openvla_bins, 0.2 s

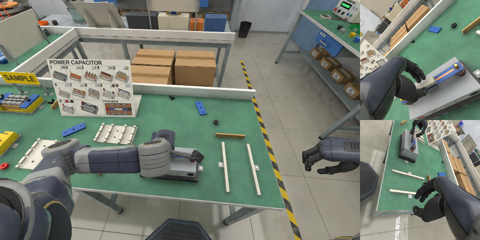R 408 145 456, 0 64 76, -85 -40 34, 15, tips 15 32 124, 24 62 125, 6 62 125, -10 40 66, -21 39 59. L -42 113 569, -4 58 81, -7 81 -58, 16, tips 15 -29 125, 24 -60 125, 7 -60 126, -10 -43 56, -22 -42 51. Base. Head 6 50. Camera 650, 0 -64 -77

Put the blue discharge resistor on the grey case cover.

128 128 128 128 128 128 41 128 128 128 128 128 128 128 128 128 128 128 128 128 128 128 136 107 117 128 131 132 84 128 135 128 128 119 128 128 119 128 128 129 131 128 129 129 128 128 128 128 128
